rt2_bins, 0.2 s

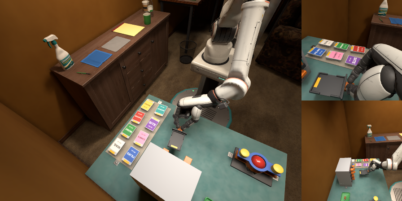R 609 76 86, 51 5 -86, 10 -100 0, 0, tips 19 60 173, 23 82 175, 10 64 88, -14 61 79, -31 60 72. Base. Camera 939 200 719, -46 -43 -78, -61 79 -7

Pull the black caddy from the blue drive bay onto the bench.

0 121 128 98 128 128 128 254 129 134 124 130 121 123 128 128 128 128 128 128 128 128 128 128 128 128
